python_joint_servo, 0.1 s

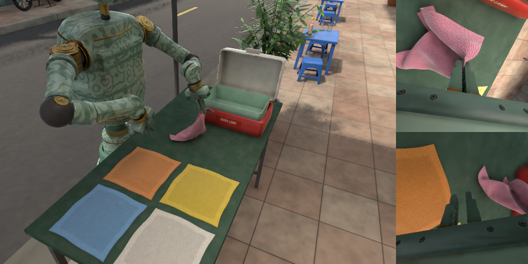R joints 87 54 -113 133 -124 51 -113, 311 -114 148, 0 48 -88, 0 88 48, 15. L joints 53 30 -62 114 82 -124 19, 463 124 165, 34 1 -94, 94 0 34, 3. Torso joints 373. Base. Camera 912 -913 854, -34 74 -59, 90 43 2
right.servo_j([1.517, 0.944, -1.976, 2.313, -2.159, 0.890, -1.967])
right.gripper.move(0.015)
left.servo_j([0.928, 0.527, -1.078, 1.990, 1.427, -2.158, 0.328])
left.gripper.move(0.003)
torso.move(0.373)
base.move(0.000, 0.000, 0.000)

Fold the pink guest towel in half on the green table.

left.servo_j([0.906, 0.507, -1.065, 1.901, 1.339, -2.065, 0.214])
